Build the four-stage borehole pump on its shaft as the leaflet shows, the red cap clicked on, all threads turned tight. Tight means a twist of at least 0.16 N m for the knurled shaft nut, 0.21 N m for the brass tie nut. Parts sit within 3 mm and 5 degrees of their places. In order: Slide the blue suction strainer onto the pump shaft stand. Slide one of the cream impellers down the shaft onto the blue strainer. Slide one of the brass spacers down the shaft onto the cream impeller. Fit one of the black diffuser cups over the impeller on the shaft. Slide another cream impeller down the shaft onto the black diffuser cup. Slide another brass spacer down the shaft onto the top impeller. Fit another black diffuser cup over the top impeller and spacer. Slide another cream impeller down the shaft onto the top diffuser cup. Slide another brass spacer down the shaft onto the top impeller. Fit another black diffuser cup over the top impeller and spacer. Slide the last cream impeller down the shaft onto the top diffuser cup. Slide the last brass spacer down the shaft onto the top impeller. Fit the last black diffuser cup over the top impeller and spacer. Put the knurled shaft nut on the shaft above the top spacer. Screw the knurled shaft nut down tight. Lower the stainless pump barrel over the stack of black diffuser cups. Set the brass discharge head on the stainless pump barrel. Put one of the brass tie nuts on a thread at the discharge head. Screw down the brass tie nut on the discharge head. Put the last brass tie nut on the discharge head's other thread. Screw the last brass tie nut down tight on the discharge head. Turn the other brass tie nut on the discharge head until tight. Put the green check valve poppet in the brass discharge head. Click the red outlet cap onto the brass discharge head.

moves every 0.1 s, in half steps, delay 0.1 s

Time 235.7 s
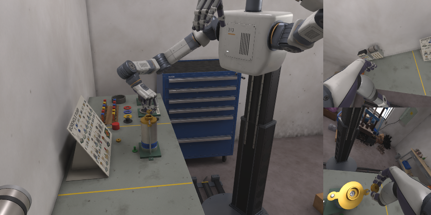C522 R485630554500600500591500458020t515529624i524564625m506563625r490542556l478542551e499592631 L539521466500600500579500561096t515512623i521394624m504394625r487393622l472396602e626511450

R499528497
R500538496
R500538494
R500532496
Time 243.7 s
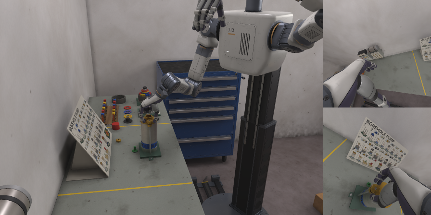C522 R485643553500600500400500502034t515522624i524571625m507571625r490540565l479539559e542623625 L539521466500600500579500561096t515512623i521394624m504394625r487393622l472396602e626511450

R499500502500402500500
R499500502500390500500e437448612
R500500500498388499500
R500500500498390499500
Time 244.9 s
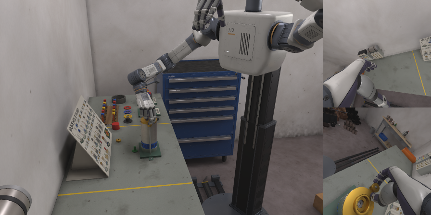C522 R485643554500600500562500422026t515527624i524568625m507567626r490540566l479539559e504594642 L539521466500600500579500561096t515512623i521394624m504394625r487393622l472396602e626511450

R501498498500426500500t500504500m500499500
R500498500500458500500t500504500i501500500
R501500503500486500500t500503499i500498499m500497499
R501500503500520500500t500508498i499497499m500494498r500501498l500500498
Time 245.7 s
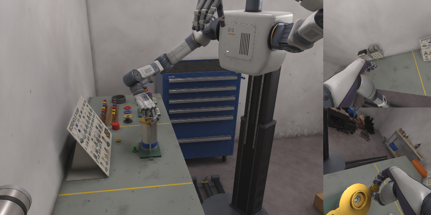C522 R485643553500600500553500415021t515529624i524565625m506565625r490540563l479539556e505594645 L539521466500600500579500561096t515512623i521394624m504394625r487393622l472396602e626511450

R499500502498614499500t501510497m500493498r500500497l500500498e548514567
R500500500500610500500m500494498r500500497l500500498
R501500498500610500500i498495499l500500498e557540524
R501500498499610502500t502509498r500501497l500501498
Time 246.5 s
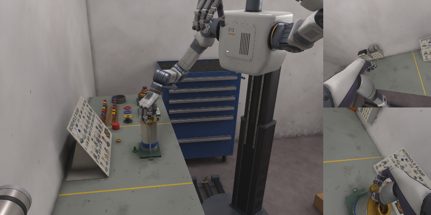C522 R485643553501600499416500445020t515529624i523565625m506564625r490541557l479541552e530613645 L539521466500600500579500561096t515512623i521394624m504394625r487393622l472396602e626511450

R498500499502612501500
R498500499502598501500t501511497r500501499l500501499
R498500499503576499500t501510498i500496499m500497499
R498500499503546499500t501504499i500499500m500499500
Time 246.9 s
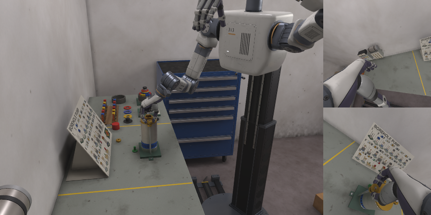C522 R485643553500600498400500509020t514529624i523565625m506562625r490542556l478542551e541622625 L539521466500600500579500561096t515512623i521394624m504394625r487393622l472396602e626511450

Rt501499500i500501500m500501500r500499501l500499501
Rt502497500i500503500m500503500
Rt502496500i500506500m500506500
R501500498t502495500m500507500r500500503l501499502
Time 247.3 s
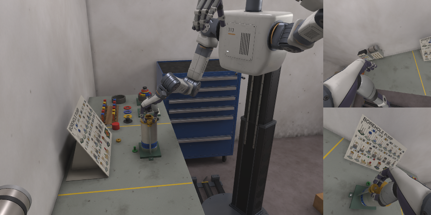C522 R485643554500600499401500517026t514525624i523568625m506566625r490541557l478541552e541623622 L539521466500600500579500561096t515512623i521394624m504394625r487393622l472396602e626511450

Rr500499503l501499504
Rt500498500m500503500l501499503
R500500500500492500500r500500505l501498503
R500500500500468500500r500500505l501498503
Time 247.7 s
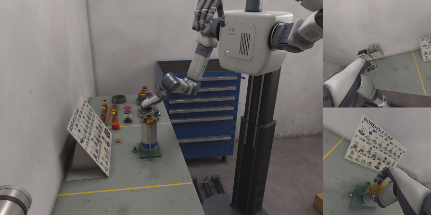C522 R485643553500600499401500515034t515522624i523571625m506571625r490540561l479539556e541622622 L539521466500600500579500561096t515512623i521394624m504394625r487393622l472396602e626511450

R499500502500440500500
R499500502500412500500r500500502e457470599
R499500502499394502500r500500502l500501501
R499500502500386500500
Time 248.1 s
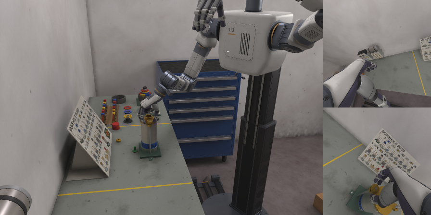C522 R485643553500600500408500462034t515522624i523571625m506571625r490540565l479538558e534617639 L539521466500600500579500561096t515512623i521394624m504394625r487393622l472396602e626511450

R500500500498386499500l500501501
R500498500498386499500
R500500500498386499500l500500501
R498498499498390499500
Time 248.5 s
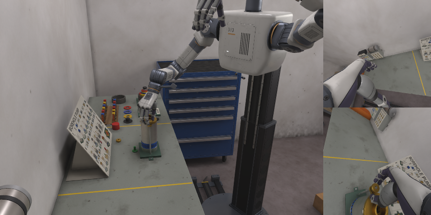C522 R486643553500600501463501407034t515522624i523571625m506571625r490540566l479539559e518602654 L539521466500600500579500561096t515512623i521394624m504394625r487393622l472396602e626511450

R498498499498394499500
R498498499498394499500
R498498499499392497500t500505500i500495500m500496500
R498498499499388497500t500505500
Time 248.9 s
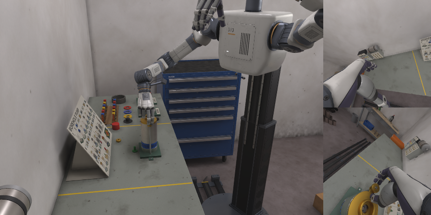C522 R485643554499600501535501406032t515523624i523570625m506570625r490540566l479539560e506593649 L539521466500600500579500561096t515512623i521394624m504394625r487393622l472396602e626511450

R499498497499388497500t500505500i500495500m500496500
R501498498498404499500t500504500i500495500m500496500
R501498498500428500500t500504500i501500500m500496500
R500500500500458500500t500504500i500501500m500498500
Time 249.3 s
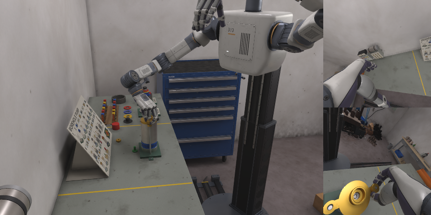C522 R485643553500600499585500447022t515528625i524565626m506566625r490540566l479539560e500592635 L539521466500600500579500561096t515512623i521394624m504394625r487393622l472396602e626511450

R500500500501488498500t500503499i500498499r500500499
R499500502501522498500t499508498i499495499m500498499r500500497l500500498
R500500500500550500500t500511497i499493499m500496498l501500497
R500500500502580501500t500511497m500495498r500500497
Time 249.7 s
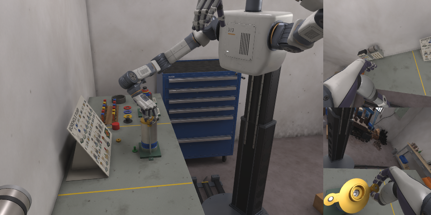C522 R485643553500600500580499440021t515530624i524564625m506566625r490540564l479539558e501592637 L539521466500600500579500561096t515512623i521394624m504394625r487393622l472396602e626511450

R500500500500602500500t501511497i499494499m500493498r500500497l501501497
R500500500500612500500m500494498r500500497
R500500500500610500500r500500497l500500498e545512568
R501500498500610500500i499494498r500500497l500500498e570550540
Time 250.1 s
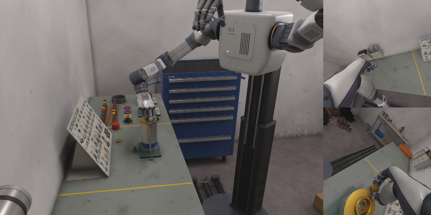C522 R485643553500600500519500402020t515530624i524564626m506565625r490540561l479540555e508593652 L539521466500600500579500561096t515512623i521394624m504394625r487393622l472396602e626511450

R499500497498612499500e585572515
R498502499500616500500r500501497l500501498
R498500499500616500500e586578464
R498500499502616501500
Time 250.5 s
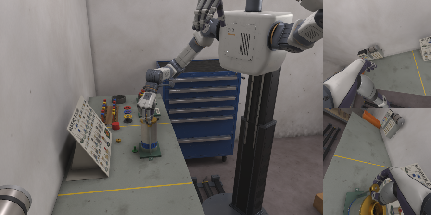C522 R486643553501600499444500417020t515529624i524563625m506565625r490541557l479540552e525608651 L539521466500600500579500561096t515512623i521394624m504394625r487393622l472396602e626511450

R497500501502616501500t502512497r499501499l500501499
R497500501502618501500
R497500501502616501500
R498500499502598501500r500502499l500501499
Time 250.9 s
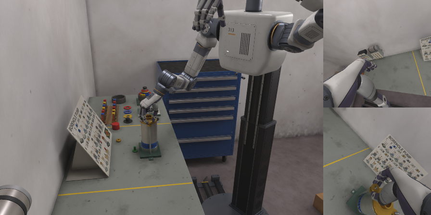C522 R485643553501600498402500482020t515529624i524563625m506565625r490541557l478541552e541621631 L539521466500600500579500561096t515512623i521394624m504394625r487393622l472396602e626511450

R498500499502576501500t501510498i499496499m500496499r500501499e516512420
R497500501502542501500t500504499i500499499m500498499
Rt500499500i500501500m500501500r500499501l500499501
Rt501497500i500503500m500503500r500499501 L499500502
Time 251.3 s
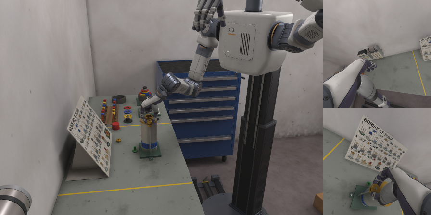C522 R485643553500600499402500518022t515527625i524564625m506565625r490542556l478542551e543623621 L539521466500600500579500561096t515512623i521394624m504394625r487393622l472396602e626511450

Rt501496500i500505500m500505500
Rt500495499i500507500m500505500r500500503l501498502
Rr500499504l501499503
Rt500498500m500502500l501498503
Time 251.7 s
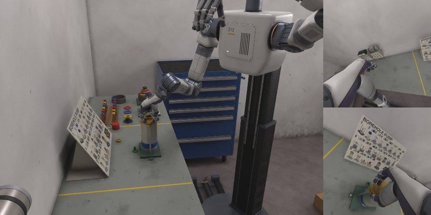C522 R485643553500600499401500517033t515522624i524571625m506570625r490541559l478540554e543623621 L539521466500600500579500561096t515512623i521394624m504394625r487393622l472396602e626511450

R500500500500488500500r500499505l501499505
R500500500500466500500
R502500501500438500500t500501500r500500504e470484572
R499500502500410500500l500500502
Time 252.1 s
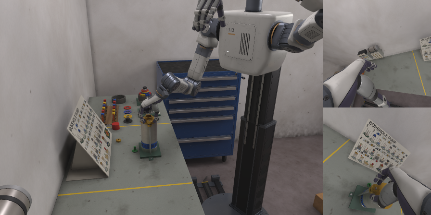C522 R485643553500600500400500495035t515522624i524572625m506571625r490540564l479539558e540622628 L539521466500600500579500561096t515512623i521394624m504394625r487393622l472396602e626511450

R499500502500392500500r500500502
R499500502500386500500
R500500500498384499500
R500498500498382499500
